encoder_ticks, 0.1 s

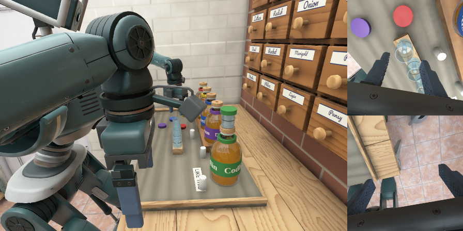R joints 118 80 -95 130 -72 104 -129, 310 -318 234, 0 0 -100, 0 -100 0, 110. L joints 113 66 -114 124 -85 82 -74, 368 269 130, 0 0 -100, 77 -64 0, 52. Torso joints 336. Base. Camera 371 -546 443, -2 93 -38, 100 0 -5
3392,2964,962,3522,1230,3232,581,110,3328,2797,746,3463,1085,2981,1212,52,336,0,0,2048

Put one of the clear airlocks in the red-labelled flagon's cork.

3392,2964,961,3522,1230,3232,581,110,3325,2798,745,3462,1083,2978,1211,52,336,0,0,2048
